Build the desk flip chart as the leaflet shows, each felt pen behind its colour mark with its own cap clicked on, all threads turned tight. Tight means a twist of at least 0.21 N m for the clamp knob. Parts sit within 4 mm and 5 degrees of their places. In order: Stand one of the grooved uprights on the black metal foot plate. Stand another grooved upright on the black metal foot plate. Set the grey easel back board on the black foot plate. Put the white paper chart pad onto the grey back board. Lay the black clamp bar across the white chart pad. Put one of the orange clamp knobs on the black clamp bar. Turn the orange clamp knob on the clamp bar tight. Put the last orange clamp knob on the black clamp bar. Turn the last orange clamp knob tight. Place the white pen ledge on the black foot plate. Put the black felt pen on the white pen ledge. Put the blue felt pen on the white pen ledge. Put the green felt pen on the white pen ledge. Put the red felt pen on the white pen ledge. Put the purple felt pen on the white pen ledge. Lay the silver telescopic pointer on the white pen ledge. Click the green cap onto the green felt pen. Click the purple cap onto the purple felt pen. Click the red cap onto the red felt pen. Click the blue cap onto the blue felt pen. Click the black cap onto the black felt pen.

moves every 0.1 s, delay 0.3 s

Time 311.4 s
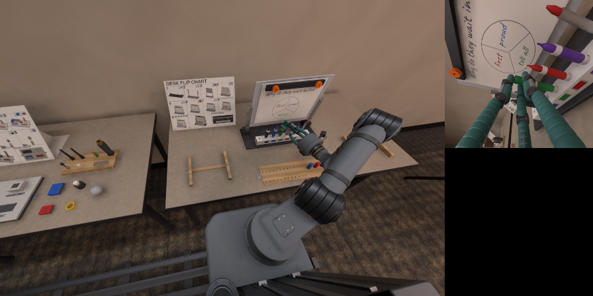C553 R585651399457506590580550534023e615588330

hold
hold
R498500500
R498494500
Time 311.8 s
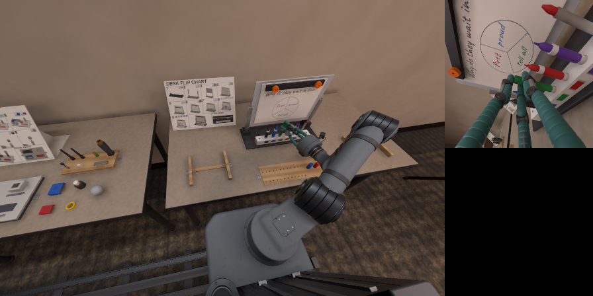C553 R585651399458505590580549535023e616589331

R499494500
hold
R500499500
hold
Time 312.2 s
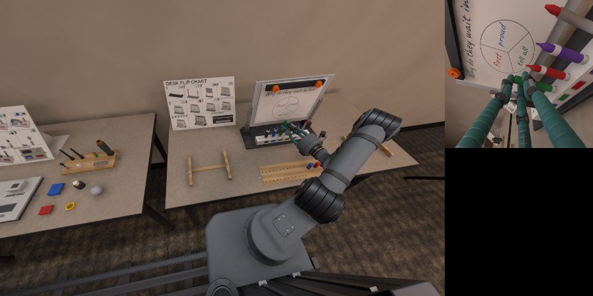C553 R585650398457507590580549534023e614587329

hold
hold
hold
hold
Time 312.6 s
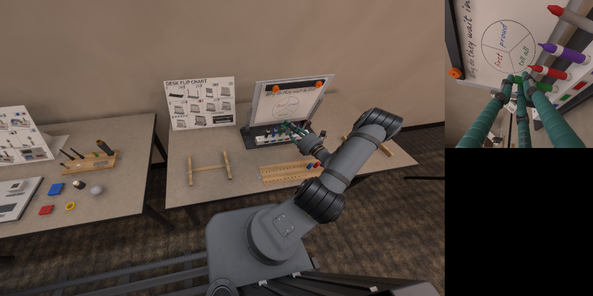C553 R585649399457507590580550534023e614586329

R500503500
R500506500
R500505500
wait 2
R499501500500500500510
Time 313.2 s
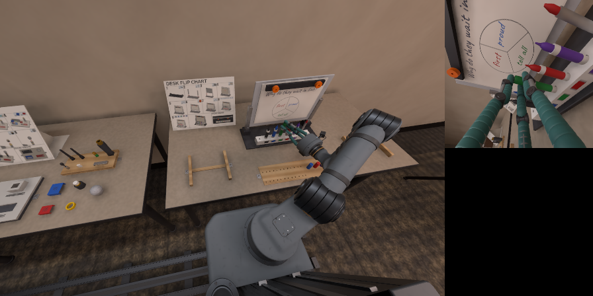C553 R585651399457506590580550534023e615588330

hold
hold
hold
hold
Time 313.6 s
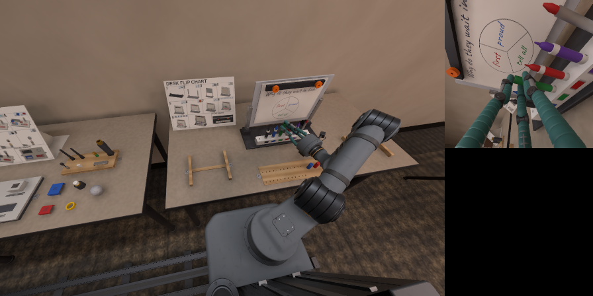C553 R584651399457506590580549534029e615588330

hold
R506491488
R511484478
R514484476499500500500
R512490480496500499500
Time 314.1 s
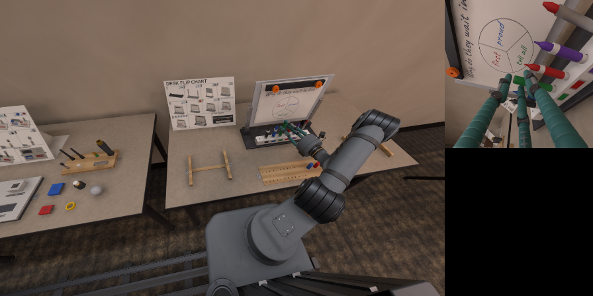C553 R584651398457506590580550535033e616586328

R512499486492501497500
R515505488488502496500
R517508487485502496500
R519510487483502495500
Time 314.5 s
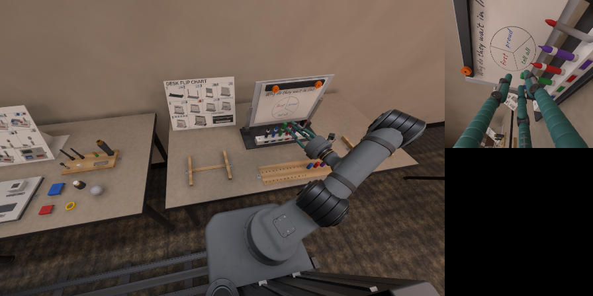C553 R589645389458510590580550532033e618580320

R519511487482502494500
R519511486482503494500
R519511486482503494500
R519510486482503494500e482482488
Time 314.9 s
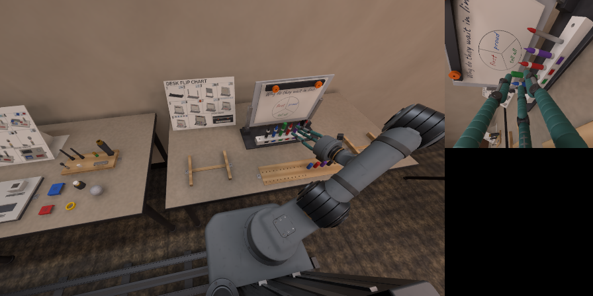C553 R598649383462534586585550517033e612566310

R519510486482503494500
R520510485482503494500
R519510486482503494500
R519510486482503494500
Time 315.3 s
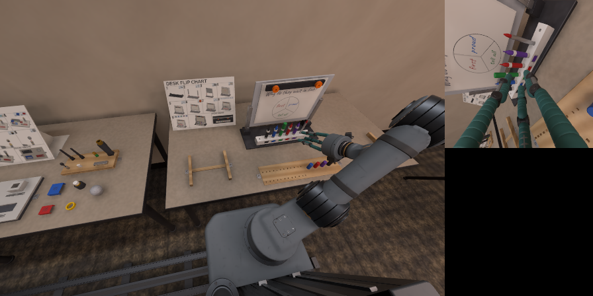C553 R606654376470559575589545501033e605558304

R519510485482503494500
R519510485482503494500
R519510486481503495500
R518510486481502495500
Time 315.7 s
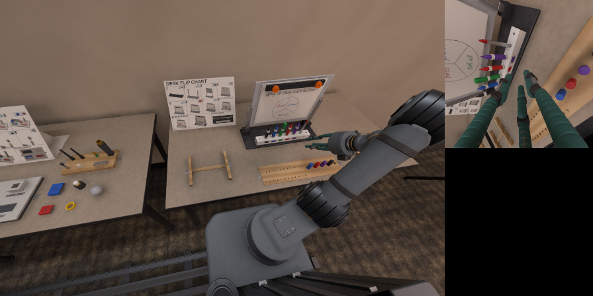C553 R615658370479579557592535486033e599555305

R518511485482502494500
R518511484482503494500
R518510483481503494500
R517510484481503495500
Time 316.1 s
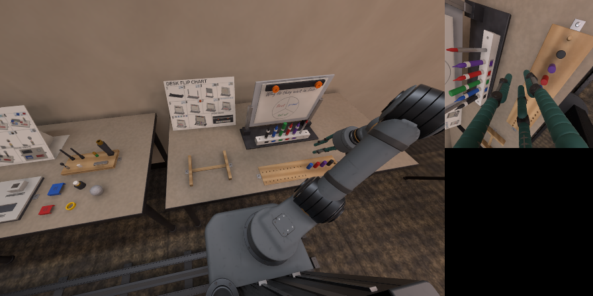C553 R622662364486592537594524475033e598555309

R515508486484502495500
R512507488487502496500
R506504493492501498500
R501502497
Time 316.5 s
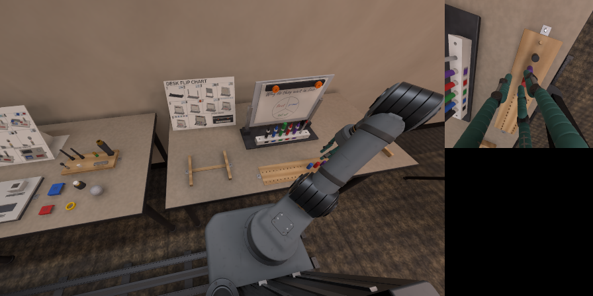C553 R632666357496599510594507466033e598560318

hold
hold
hold
hold
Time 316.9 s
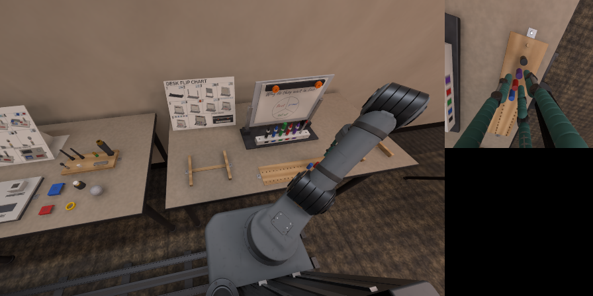C553 R634667354499600501594501465033e599561321

R499501500
hold
hold
hold
hold
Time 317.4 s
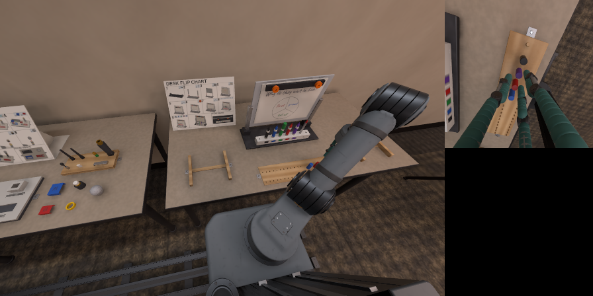C553 R634667354499600500594501465033e598561321

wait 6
R500511500
R500522499501500500500
R500525499
R501522500
R500513500
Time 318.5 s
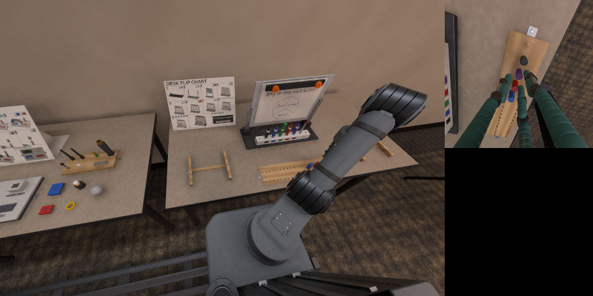C553 R634672354499600501594501465033e600563322

R500505500
hold
hold
R500500500500500500467
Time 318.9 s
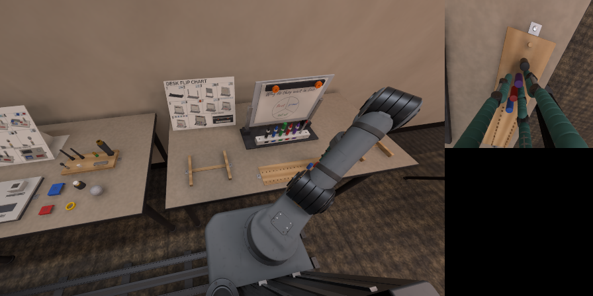C553 R634679354499600501594501465033e602566324

hold
hold
hold
hold
hold
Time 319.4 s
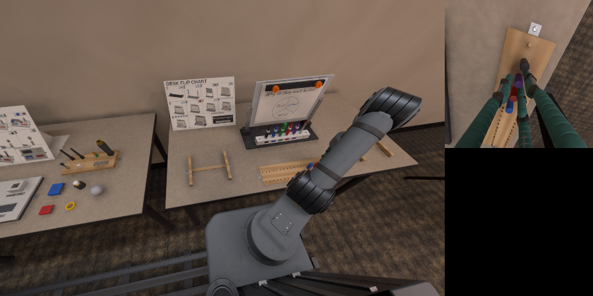C553 R634679354499600501594501465022e602566324

hold
hold
hold
hold
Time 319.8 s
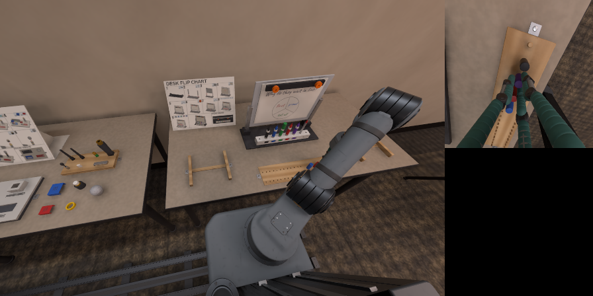C553 R634679354499600501594501465018e602566324

R500486500
R499471501
R498466503
R495470508
R491475516
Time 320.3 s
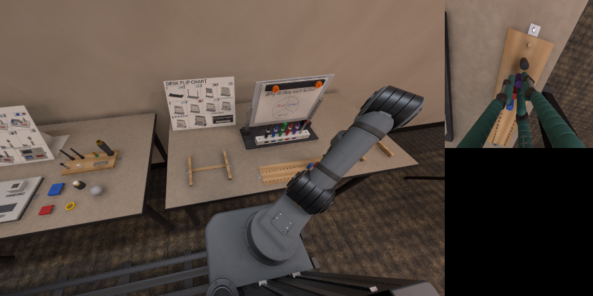C553 R634672354499600502594501465018e600563322

R487479524
R481481531500500500500
R478481537501500500500
R477481540e487503516
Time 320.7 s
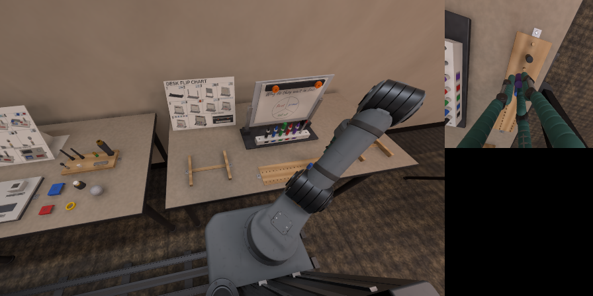C553 R630661361499600501594501465018e594560323

R476481541501499500500
R477481540
R476481540502500500500
R476481540
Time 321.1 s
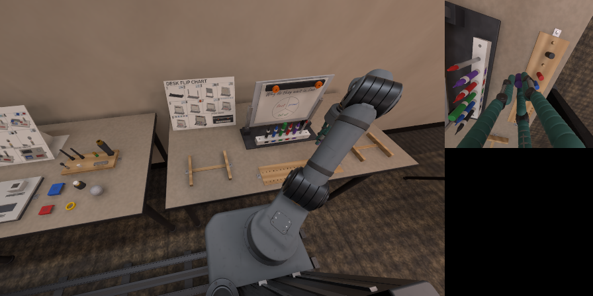C553 R620652378499600502594501465018e588561331

R478481539
R481484534501500501500
R486489526
R493494514
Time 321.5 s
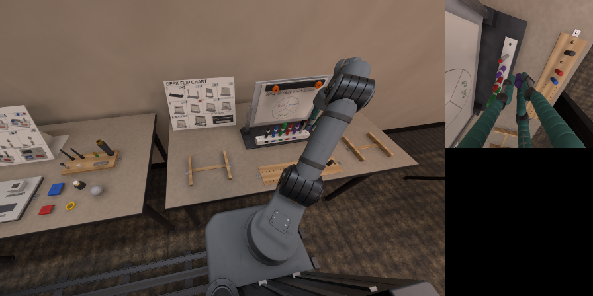C553 R611644393499600503594502465018e583564338

R498498504501500500500
hold
hold
hold
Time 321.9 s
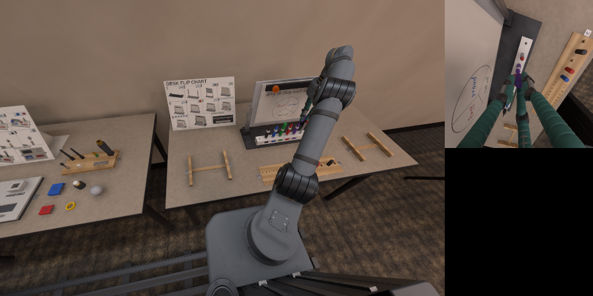C553 R606640402499600504594503465018e580570347

hold
hold
R499508502
R498517504501500500500
R498521503
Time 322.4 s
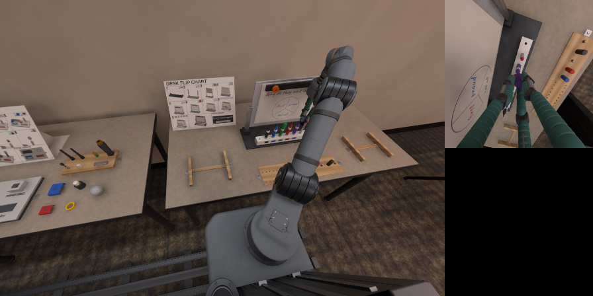C553 R606640402499600505594503465018e580570346

R500519501
R500515500
R500511500
R500509500
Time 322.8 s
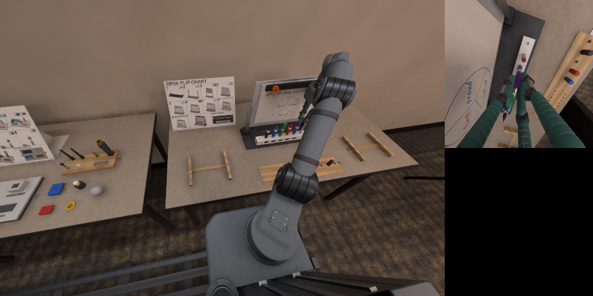C553 R605646403499600505594503465018e580570347

R500508500
R500506499
hold
hold
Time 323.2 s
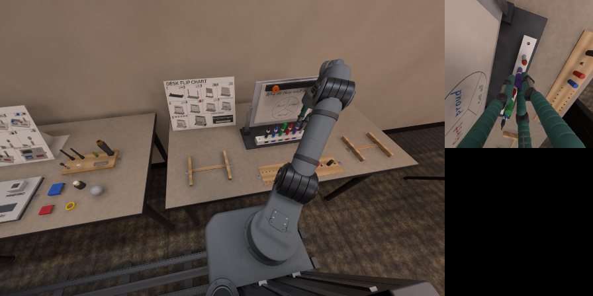C553 R605651404499600506594503465018e580570347

R500499502
R500493501
R500492501
hold
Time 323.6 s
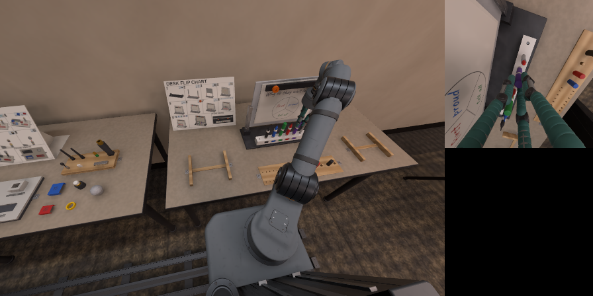C553 R605651403499600505594503465018e580571348

hold
R500500501
hold
hold
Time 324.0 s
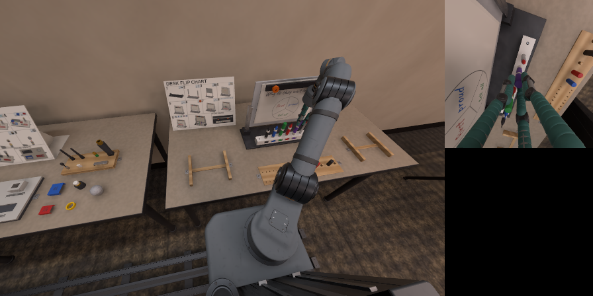C553 R605649403499600505594503465018e580570347

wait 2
R500504501
R500508501
R500506501
hold
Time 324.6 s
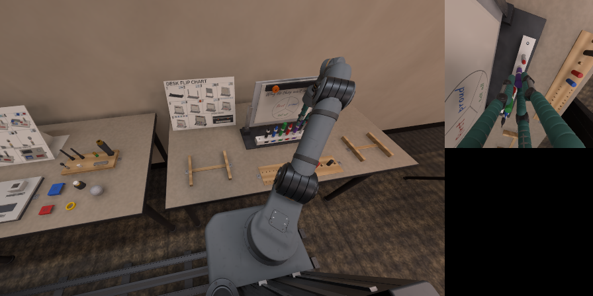C553 R605649403499600505594503465018e580570347

hold
R500500501501500500511
hold
hold
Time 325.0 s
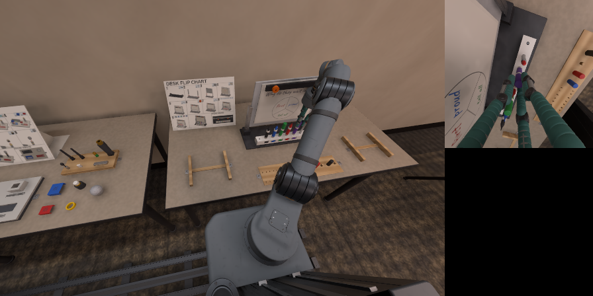C553 R605651403499600505594503465018e580571348

hold
hold
hold
hold
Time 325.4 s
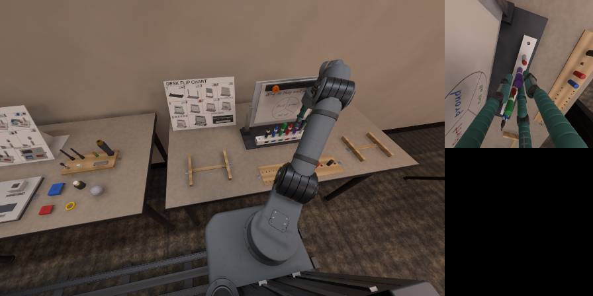C553 R605651404499600506594503465029e580570347

hold
R501488499
R501477498500500500504
R501478496500499500500
R503487494499498500500
R507496491499497500500
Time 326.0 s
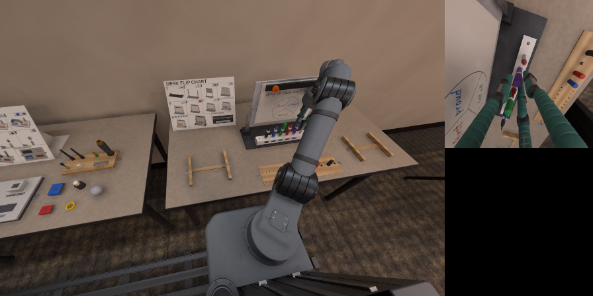C553 R606650403499600506594503465029e580570347

R511504487499495500500
R517512476498492499500
R522519467498489499500e515491480
R524524460498487499500
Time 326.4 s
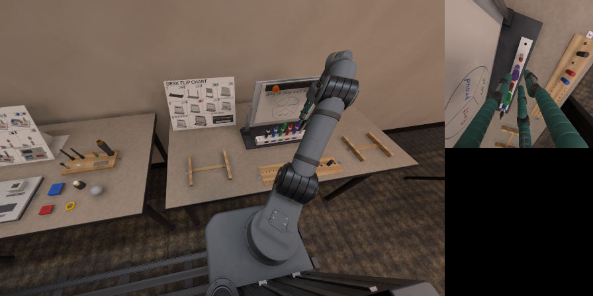C553 R608643400499600505595503469033e581568344

R523533455496486500500
R520540452495486500500
R515526454498486500500
R510520449498487499500
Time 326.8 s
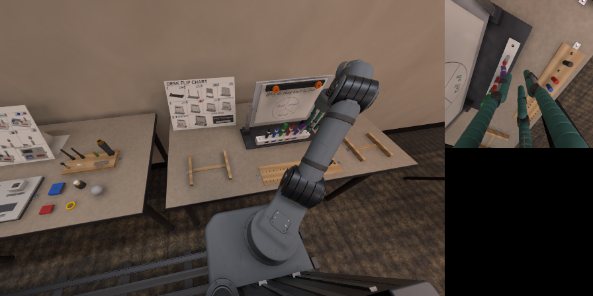C553 R617650386500600504599501486033e588563335

R508520451499488500500
R505518460499490500500
R503514467499492500500
R501507481
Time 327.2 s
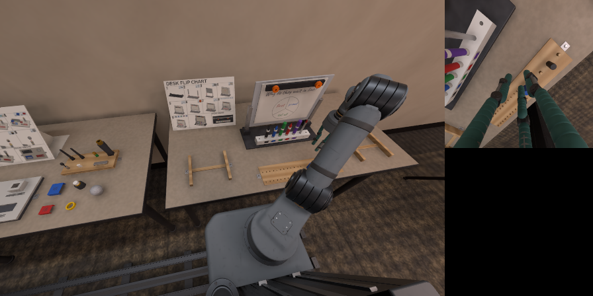C553 R623662364500600501600500507033e592558323

hold
hold
hold
hold
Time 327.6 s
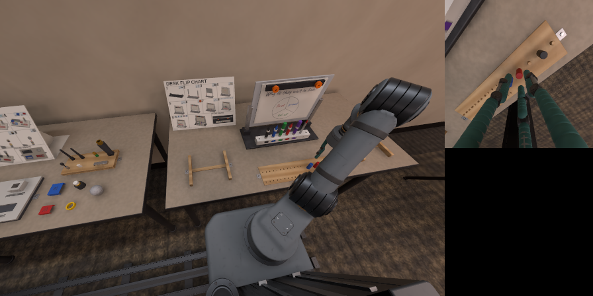C553 R624667353499600501599500516033e593557319

hold
hold
hold
R500511499
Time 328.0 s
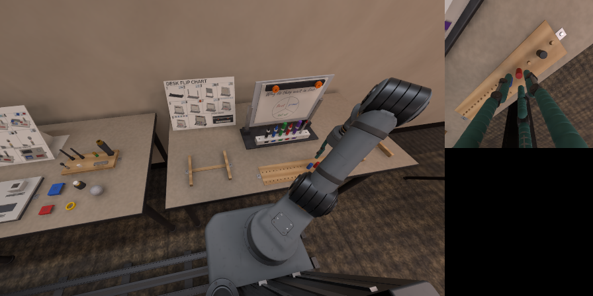C553 R624667353499600501599500516033e593557319

R500522499
R500526500
R500522500500500500500
R500513500
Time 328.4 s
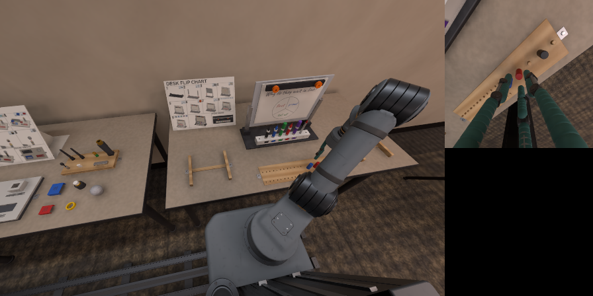C553 R624671352499600500599501516033e594558320

R500505500
hold
hold
hold
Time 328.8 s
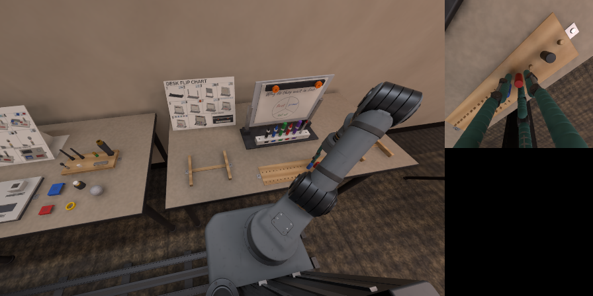C553 R624679352499600500599501516033e597562323

R500500500500500500467
hold
hold
hold
hold
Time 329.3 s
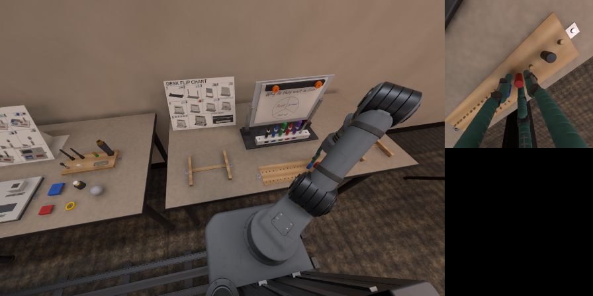C553 R624679352499600500599501516027e597562323

hold
hold
hold
R500485500
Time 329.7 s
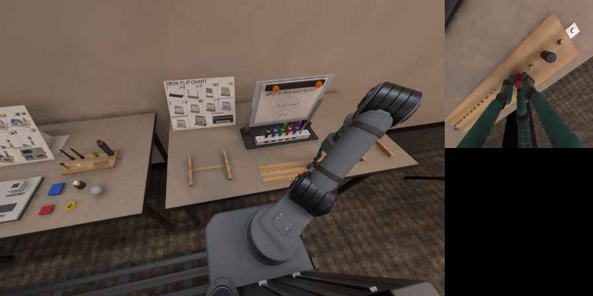C553 R624679352499600500599501516019e597562323

R500471501
R498467503500501500500e490488487
R495469508500503501500
R491474515500505501500
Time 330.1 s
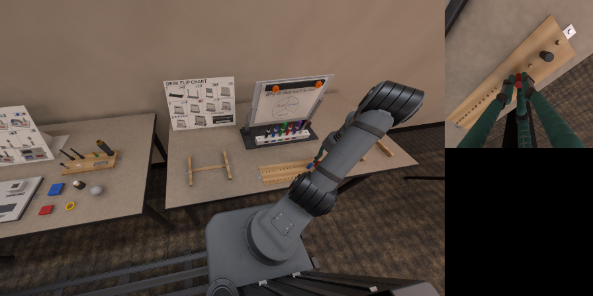C553 R624672353500600501599500516018e595559321

R485479523500507501500
R480481532500509500500
R477480538501511500500
R475480539501512501500
